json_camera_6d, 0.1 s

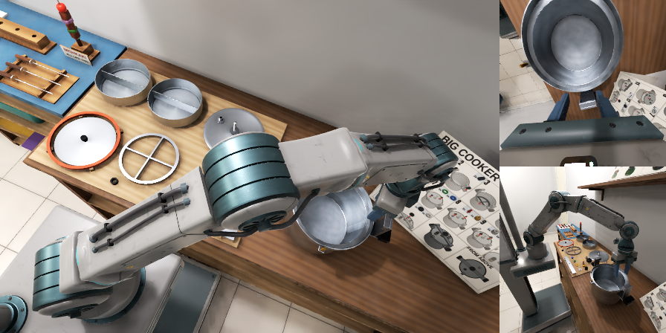R 313 99 676, 1 51 86, 52 -73 43, 51. Base. Camera 1626, 11 -45 -88
{"arm": {"position": [0.313, 0.099, 0.676], "rotation": [-0.852, -0.448, 0.272, 0.524, -0.733, 0.434], "gripper": 0.051}, "base": [0.000, 0.000, 0.000]}

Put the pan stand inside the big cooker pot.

{"arm": {"position": [0.261, 0.080, 0.682], "rotation": [-0.783, -0.536, 0.315, 0.622, -0.662, 0.418], "gripper": 0.048}, "base": [0.000, 0.000, 0.000]}
